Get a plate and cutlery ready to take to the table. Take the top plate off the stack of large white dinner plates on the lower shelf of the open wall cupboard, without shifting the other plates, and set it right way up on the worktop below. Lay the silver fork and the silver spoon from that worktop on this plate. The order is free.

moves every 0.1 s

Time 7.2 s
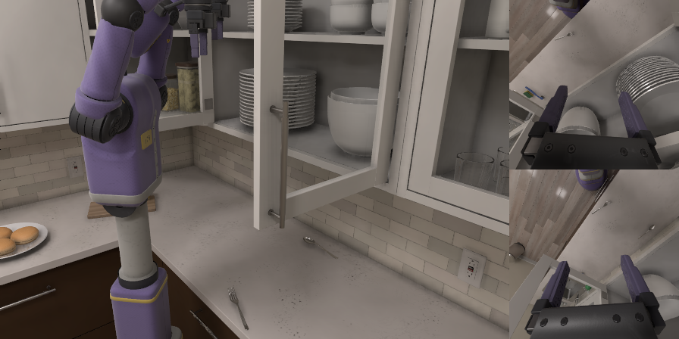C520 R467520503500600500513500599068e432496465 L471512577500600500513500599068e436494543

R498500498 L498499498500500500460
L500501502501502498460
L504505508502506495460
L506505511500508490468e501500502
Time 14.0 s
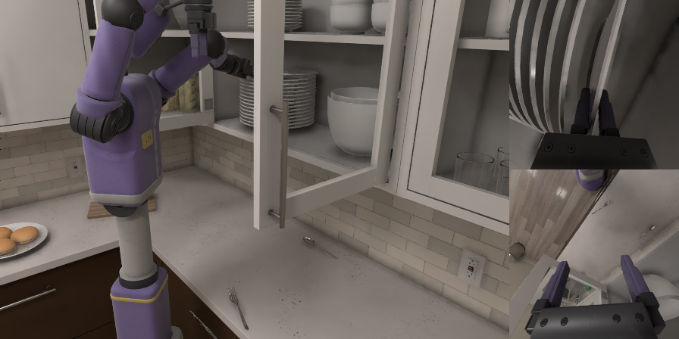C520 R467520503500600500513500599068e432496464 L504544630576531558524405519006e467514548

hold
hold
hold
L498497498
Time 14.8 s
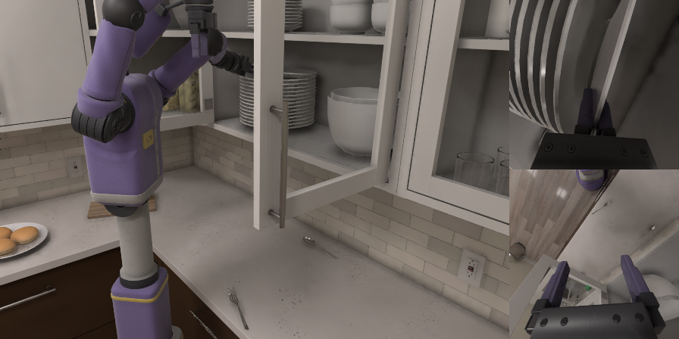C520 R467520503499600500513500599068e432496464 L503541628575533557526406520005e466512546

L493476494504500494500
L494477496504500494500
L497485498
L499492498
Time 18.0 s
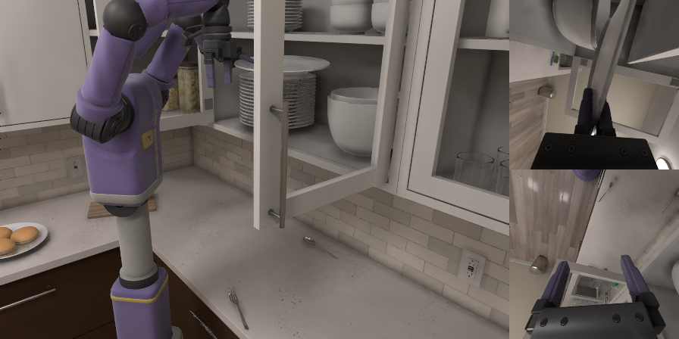C520 R480536489503600498544500590068e436499453 L499532581582528450523404483005e451499552

R508512487500507499500e511509493 L488504468498518497500e493497505
R509512487500508499500e512510492 L489509466498518497500e494497505
R510513486499508499500 L489514464499517498500e500500503
R510515485499509498500 L490521462498517498500e503502503
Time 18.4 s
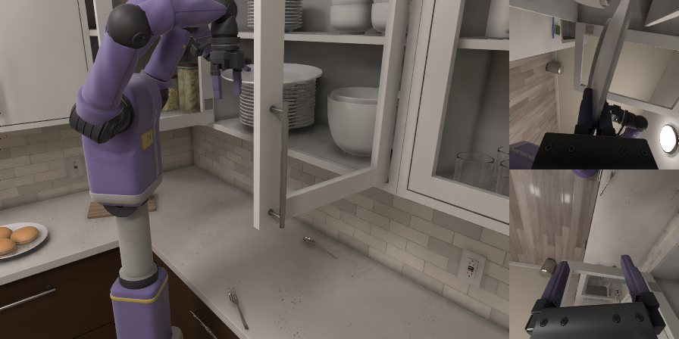C520 R486542484504600497555500584068e440502450 L495538566565529429517404477005e448498552

R510515485500509498500 L492528460498517498500e506504506
R509513487500508499500e510509495 L493531462498514499500e512508504
R507511488499507499500e511510495 L494531466497511499500e518511502
R505509491499505499500e509508497 L496527473497509499500e518513502
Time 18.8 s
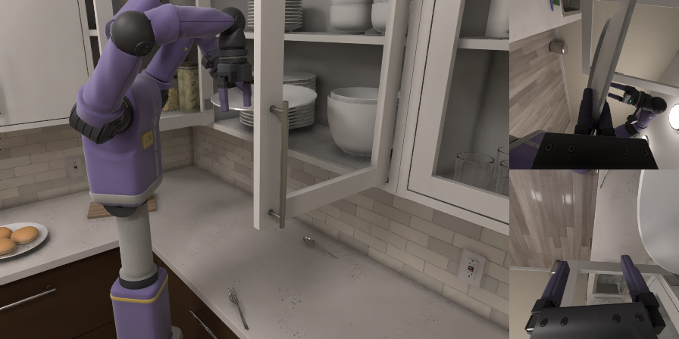C520 R490548478505600496564500577068e442505446 L494552551548529417512404474005e452500552

R503506494500504499500 L496520480498506499500
L496510489
R497500498
hold
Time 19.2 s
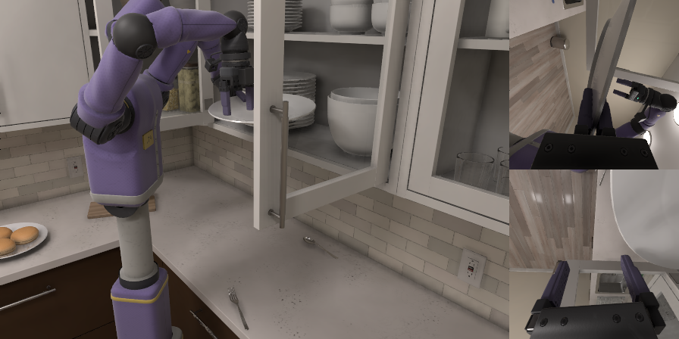C520 R491550477506600496566500575068e443506445 L494557547545529416511404473005e455503551

hold
L498498499496501499500
L499498499495501499500
L499498499495500499500
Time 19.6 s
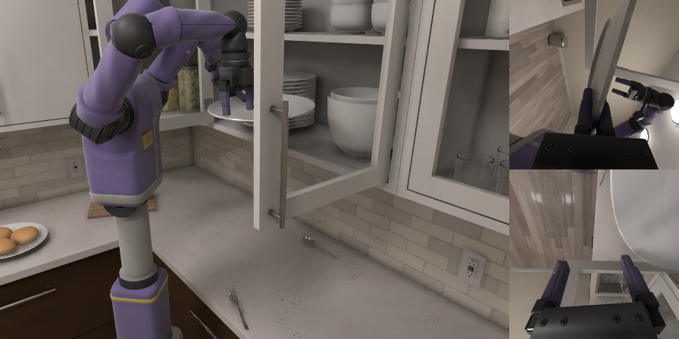C520 R491550477506600495566500575068e443506445 L494557547545527415511404475005e456503552

R497499498
hold
L497497498497500499500
R497500499 L497497498
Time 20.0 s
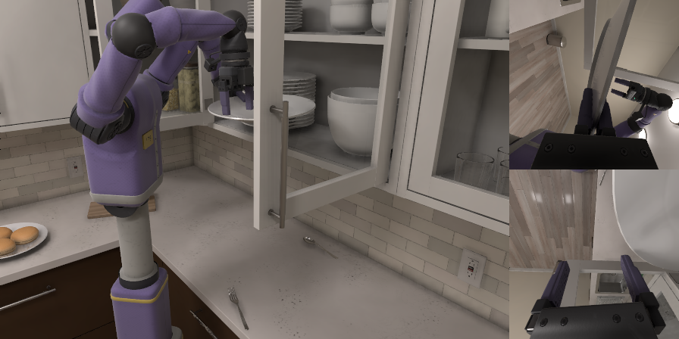C520 R491549477506600495566500575068e442506445 L494557547545527415512404476005e456503552

hold
R498501499 L498498499497500498500
R498503499e506507500 L498500499
R498506499e508514498 L498504499e502508499
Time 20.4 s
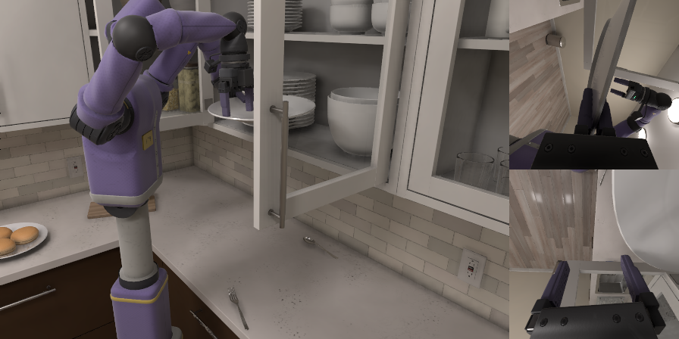C520 R491551477506600495566500575068e443507445 L494558547545526415512404476005e456504552

R498509499e508518498 L498507499e503512498
R497512498e508520498 L498510499e502514499
R497515498e508522498 L498513499e502517499
R497518499e508525499 L498516499e502520499
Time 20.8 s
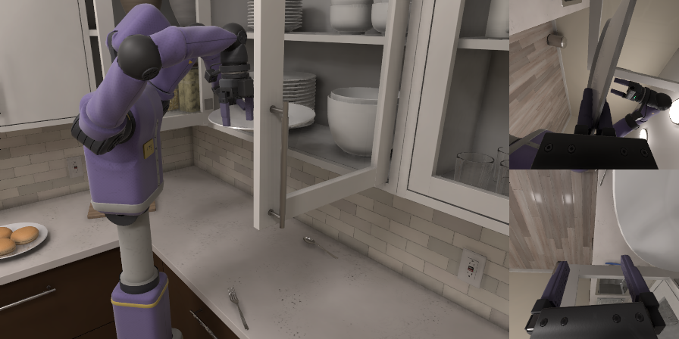C520 R491557477506600495566500575068e445516443 L494564547545526415512404476005e457510551

R498520499e508528499 L498518499e502522500
R498523499e508529499 L498521499e503524500
R498526500e508530498 L498524500e505525501
R497527499e508530498 L498525500e505526502
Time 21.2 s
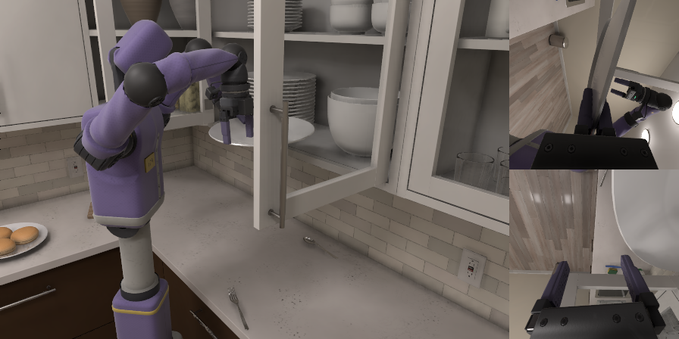C520 R491568477506600495566500575068e447528442 L494575547545527415512404476005e458521551

R497525499e507529499 L498522499e504524501
R498521499500500500500e506527501 L498519499e502522500
R498521499e506526501 L497519499e502522500
R497521499e506526501 L497519499e502522500
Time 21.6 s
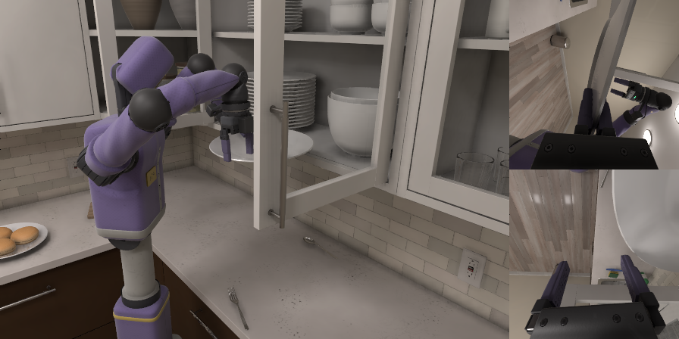C520 R491578477506600495566500575068e448540440 L494585547545526415512404476005e459531551

R497521499e505526501 L498519499e502522500
R498522499e505526501 L498519500e502523501
R498522499e506526501 L498520500e502523501
R498521499e506526501 L498520499e502523500
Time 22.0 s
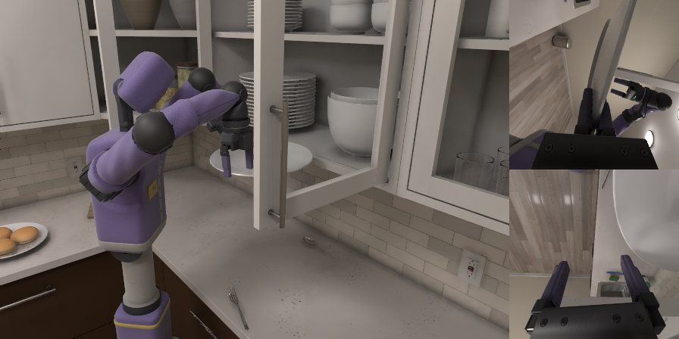C520 R491588477506600495566500575068e449551440 L494595547545527415512404476005e459541550

R498522499e505526501 L498520499e502523500
R498523499e505526501 L498520499e502523501
R498521499e505526501 L498519499e502522500
R498520499e505526501 L498519499e502522500
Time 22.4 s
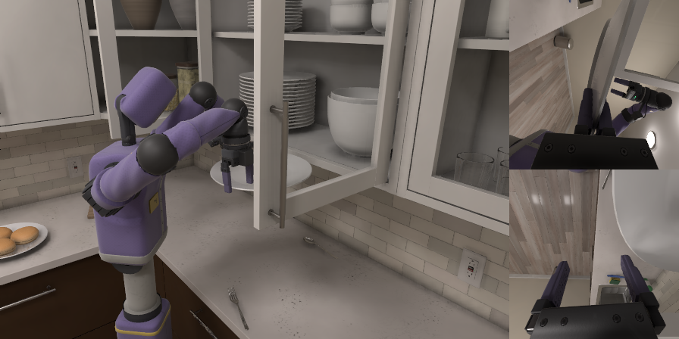C520 R491598477506600495566500575068e450563439 L494605547545526415512404476005e460551550

R498522499e505526501 L498520499e503523500
R498523499e505526501 L498521500e503523500
R498521500e505526501 L499519500497500499500e502522500
R497521500e505526501 L499519499e501522500
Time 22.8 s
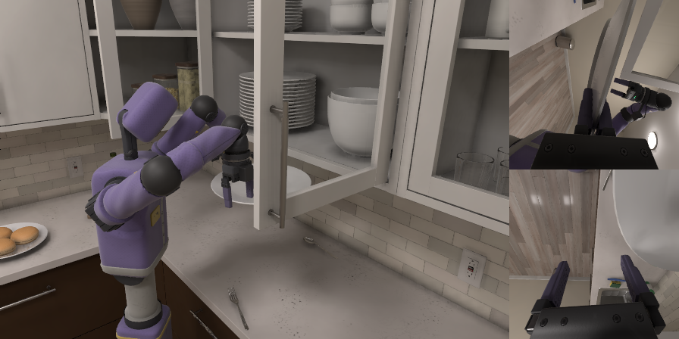C520 R491608477506600495566500575068e451574439 L494615547545526415512404477005e460562550

R497522499e505526501 L498519499e502522500
R498522499e505526501 L498520500e503523500
R498522499e505526501 L498520500e503523500
R498521499e505526501 L498519499e502522499
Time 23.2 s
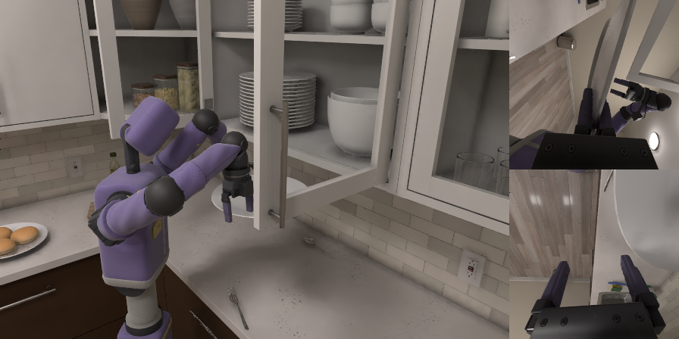C520 R491618477506600495566500575068e452585438 L494625547545526415512404476005e461572549

R498522499e506526501 L498520499e502523500
R498522499e505526501 L498520499e503523500
R498522500e505526501 L498520500e503523500
R498522500e506526501 L498520500e503523500
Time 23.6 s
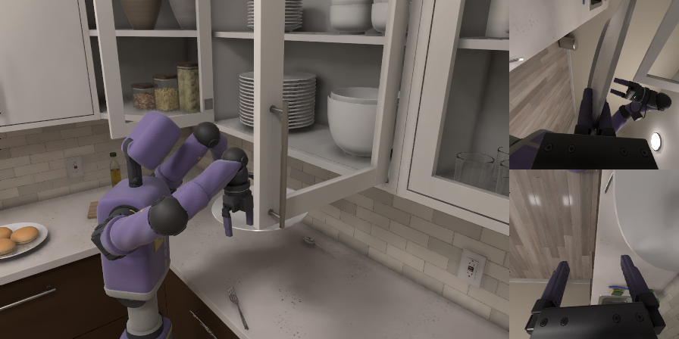C520 R491628477506600495566500575068e454596438 L494635547545526415512404477005e462582549

R498523499e506527501 L498521500e503523500
R498522499e506526501 L499519499e503523499
R498521499e506526501 L499519499e503523499
R498522499e506527501 L498520499e503523500
